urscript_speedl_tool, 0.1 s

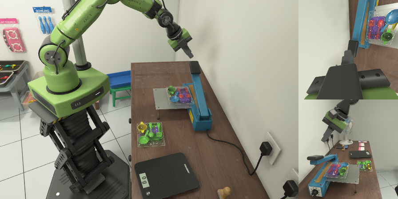R 197 463 953, 59 80 9, -78 60 -19, 0. Camera 759, 0 61 79, 100 0 0

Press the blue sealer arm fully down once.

speedl(in_tool([-0.069, -0.021, 0.203, 0.43, 0.19, 0.47]), a=5)
rq_move(254)
